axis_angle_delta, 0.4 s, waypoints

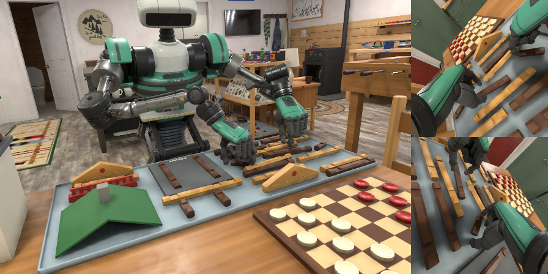R 599 29 20, 0 2 -100, 76 65 1, 41, tips 15 8 124, 15 85 125, 6 43 74, -10 41 66, -21 39 60. L 601 198 51, 1 0 -100, -98 19 -1, 13, tips 15 -27 125, 15 -66 125, 6 -44 74, -10 -40 66, -21 -39 60. Base. Camera 1216 -326 340, -88 36 -32, 40 91 -6

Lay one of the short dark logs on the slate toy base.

right position: 0.0 0.0 0.6; gripper: 4.1; thumb: 0.1 0.0 0.0; index: 0.0 0.1 0.1; middle: 0.0 0.0 0.0; ring: 0.0 0.0 0.0; little: 0.0 0.0 0.0
left position: 0.0 0.0 0.0; gripper: 1.3; thumb: 0.0 0.0 -0.1; index: -0.1 -0.1 0.0; middle: 0.0 0.0 0.0; little: 0.0 0.0 0.0
base: 0.0 0.0 0.0
